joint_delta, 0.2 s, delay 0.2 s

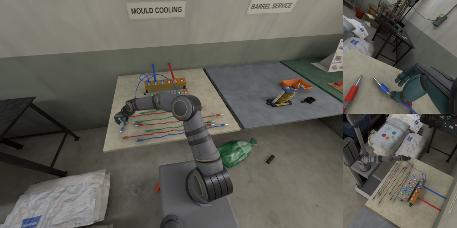R joints -8 53 43 81 -15 22 -23, 469 401 58, -6 10 -99, 44 90 6, 21, tips 13 23 104, 20 56 105, 5 56 105. Torso joints 558. Base. Head -9 52. Camera 13 147 674, 62 -9 -78, -15 -99 0

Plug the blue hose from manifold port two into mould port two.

R484536511457485538460501t501500500i500500500m499500500 B500500500
